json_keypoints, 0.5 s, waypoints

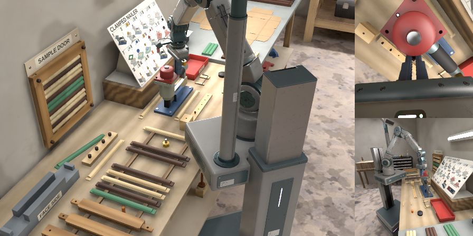R 495 140 190, 0 0 -100, 99 15 0, 7. Base. Camera -1114 654 1179, 77 -24 -59, -31 -95 -1
{"arm": {"points": [495.3, 139.2, 310.5, 481.8, 137.6, 190.5, 508.7, 141.6, 190.5]}, "base": [0.0, 0.0, 0.000]}

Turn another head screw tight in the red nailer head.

{"arm": {"points": [491.9, 140.2, 310.3, 474.1, 151.8, 190.3, 509.5, 128.8, 190.3]}, "base": [-0.1, 0.0, 0.000]}
